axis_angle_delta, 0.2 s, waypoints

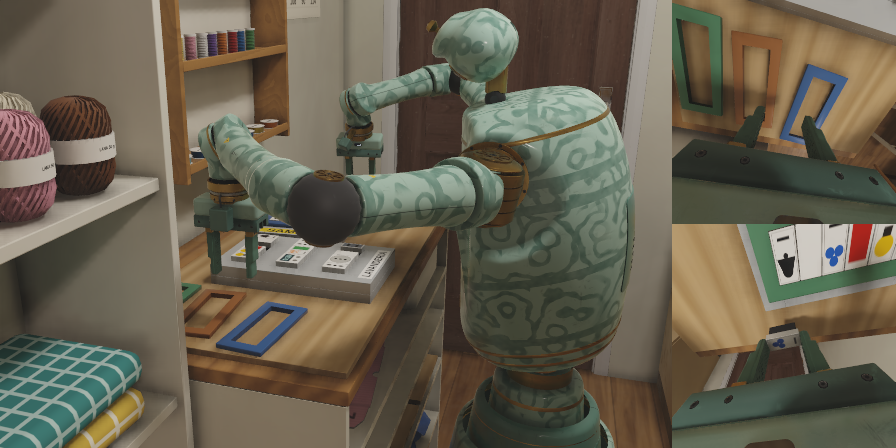R 475 -370 90, 1 -20 -98, 100 9 -1, 43. L 497 321 108, 0 0 -100, -100 0 0, 53. Base. Camera 4 1291 532, 29 -90 -31, -95 -31 0

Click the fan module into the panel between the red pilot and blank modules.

right position: 0.3 1.5 1.6; rotation: 0.00 0.01 1.00 5.5; gripper: 3.3
left position: 0.0 0.0 0.0
base: 0.0 0.0 0.0
